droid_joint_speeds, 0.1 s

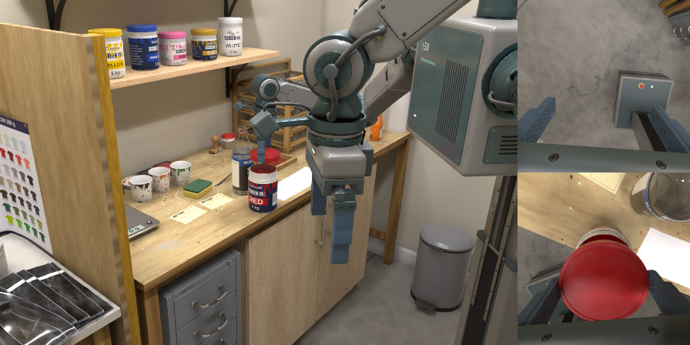R joints 5 52 112 56 -109 -145, 447 -470 994, -1 0 -100, -28 -96 0, 97. L joints -19 144 122 130 -47 26, 450 378 1211, 0 0 -100, 0 -100 0, 110. Torso joints 848. Camera 585 891 1511, -8 -92 -39, -100 8 1

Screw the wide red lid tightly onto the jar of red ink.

[-0.09, -0.11, -0.09, -0.16, 0.11, -0.10, 0.21, 0.01, -0.01, 0.01, -0.01, 0.00, 0.01, 0.00, 0.000]
